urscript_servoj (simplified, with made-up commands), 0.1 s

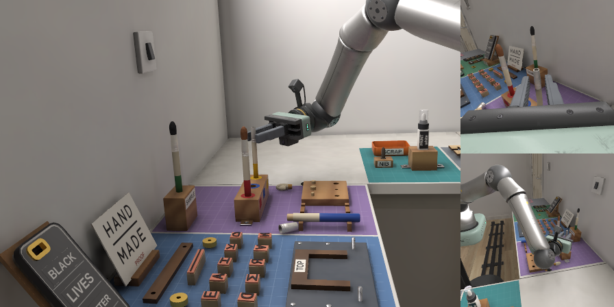R joints 39 63 -18 78 -85 -100 40, 594 -308 145, 69 71 -10, 72 -70 0, 25. Torso joints 518. Base. Camera 442 718 374, 20 -95 -25, -98 -19 -7
servoj([0.6725, 1.1010, -0.3113, 1.3610, -1.4899, -1.7394, 0.6992])
rq_move(197)
set_torso([0.518])
set_base([0.000, 0.000, 0.0000])

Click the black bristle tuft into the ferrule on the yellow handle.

servoj([0.6779, 1.0967, -0.3139, 1.3602, -1.4940, -1.7452, 0.7029])
